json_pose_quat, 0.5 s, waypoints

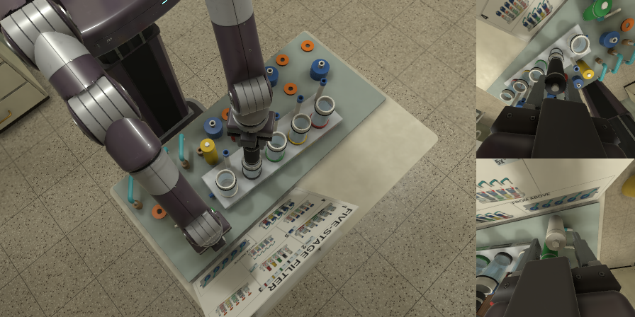R 586 -210 980, 0 0 -100, -4 -100 0, 65. L 502 2 1127, 0 1 -100, -78 -62 -1, 40. Base. Camera 716 -197 1854, -27 19 -95, 67 74 -4
{"right": {"position": [0.586, -0.210, 0.980], "rotation": [0.000, -1.000, 0.018, -0.002], "gripper": 0.065}, "left": {"position": [0.502, 0.002, 1.127], "rotation": [0.004, -0.900, 0.435, 0.002], "gripper": 0.040}, "base": [0.000, 0.000, 0.000]}

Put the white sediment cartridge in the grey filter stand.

{"right": {"position": [0.585, -0.210, 0.978], "rotation": [0.000, -1.000, 0.018, -0.003], "gripper": 0.025}, "left": {"gripper": 0.030}}
